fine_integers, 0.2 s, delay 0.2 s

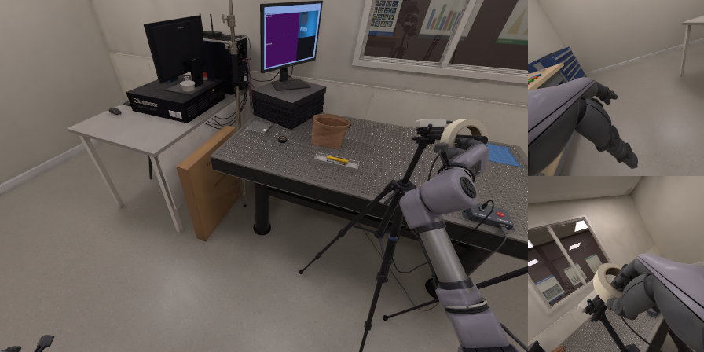R 613 -651 1282, 89 -38 -25, -30 -90 30, 11, tips 16 35 124, 22 61 126, 5 61 125, -12 43 56, -28 40 51. L 550 431 937, 34 -4 -94, -44 -89 -12, 96, tips 15 12 123, 26 -105 124, 5 -106 125, -16 -106 122, -40 -102 103. Base. Camera 242 -25 1615, 74 -23 -63, -30 -95 0
61250,-65120,128244,21904,-986,15894,1084,1564,3504,12358,2170,6122,12567,500,6055,12455,-1176,4274,5605,-2775,4018,5099,55026,43055,93734,-29700,7257,-5367,9600,1503,1196,12309,2592,-10542,12444,500,-10618,12530,-1612,-10636,12167,-3972,-10202,10318,0,0,0

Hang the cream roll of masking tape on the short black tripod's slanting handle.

66499,-66249,125028,21999,-722,16020,0,1903,5918,11355,2071,4431,11950,500,5216,12112,-1167,4282,5606,-2756,4028,5100,55029,43040,93734,-29713,7265,-5373,9600,1500,1195,12310,2592,-10540,12445,500,-10616,12531,-1612,-10636,12167,-3972,-10201,10319,6,-31,2
